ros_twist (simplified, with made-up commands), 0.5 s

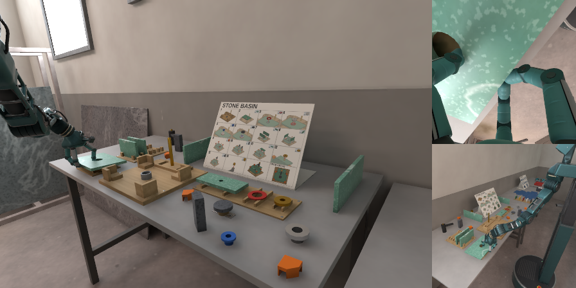R 424 427 36, 3 0 -100, -99 11 -3, 37, tips 0 -62 151, 8 5 140, -8 5 140. Base. Camera -75 -698 383, 78 57 -26, 58 -81 -7

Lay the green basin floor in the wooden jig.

twist: {linear: {x: -0.009, y: 0.002, z: -0.001}, angular: {x: 0.00, y: 0.00, z: 0.00}}
gripper: {position: 0.021}
thumb: {thumb_x: 0.000, thumb_y: -0.004, thumb_z: 0.003}
index: {index_x: 0.007, index_y: 0.004, index_z: 0.020}
middle: {middle_x: -0.003, middle_y: 0.001, middle_z: 0.013}
cmd_vel: {linear: {x: 0.000, y: 0.000}, angular: {z: -0.002}}
